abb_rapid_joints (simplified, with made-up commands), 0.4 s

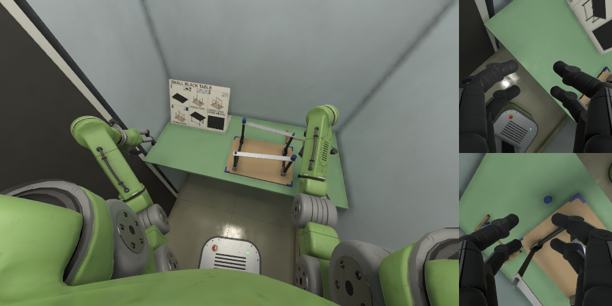R joints 7 -3 65 55 36 -139 -92, 546 -326 237, 9 -29 -95, -64 71 -28, 39, tips 19 -27 147, 18 28 146, -18 27 146, -18 -27 146. L joints 40 -19 65 88 69 -137 152, 465 427 301, 50 5 -86, 58 -75 30, 42, tips 19 29 147, 18 -29 147, -18 -28 147, -18 29 147. Torso joints 800. Base. Camera 104 9 835, 56 7 -83, 12 -99 0
T_ROB_R: MoveAbsJ [7.2,-3.3,65.3,54.8,35.9,-138.7,-91.6], v10, fine, tool0;
T_ROB_R: g_MoveTo 39.0;
T_ROB_R: Set_thumb [18.6,-27.5,146.6];
T_ROB_R: Set_index [18.4,27.5,146.4];
T_ROB_R: Set_middle [-18.4,27.4,146.5];
T_ROB_R: Set_ring [-18.4,-27.4,146.3];
T_ROB_L: MoveAbsJ [40.2,-18.9,64.5,87.9,69.2,-136.7,152.2], v10, fine, tool0;
T_ROB_L: g_MoveTo 41.5;
T_ROB_L: Set_thumb [18.5,28.7,146.7];
T_ROB_L: Set_index [18.4,-28.8,146.7];
T_ROB_L: Set_middle [-18.4,-28.3,146.9];
T_ROB_L: Set_ring [-18.4,28.7,146.8];
Set_torso [800.3];
Set_base [0.0,0.0,0.0];

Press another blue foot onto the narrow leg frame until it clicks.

T_ROB_R: MoveAbsJ [10.8,-3.9,66.2,52.8,37.1,-133.9,-78.6], v50, fine, tool0;
T_ROB_R: g_MoveTo 38.9;
T_ROB_R: Set_thumb [18.6,-27.1,146.6];
T_ROB_R: Set_index [18.4,27.7,146.4];
T_ROB_R: Set_middle [-18.4,27.6,146.5];
T_ROB_R: Set_ring [-18.4,-27.7,146.1];
T_ROB_L: g_MoveTo 42.1;
T_ROB_L: Set_thumb [18.5,28.9,147.0];
T_ROB_L: Set_index [18.4,-29.4,147.0];
T_ROB_L: Set_middle [-18.4,-28.7,146.9];
T_ROB_L: Set_ring [-18.4,29.2,146.9];
Set_base [-0.1,0.0,0.0];
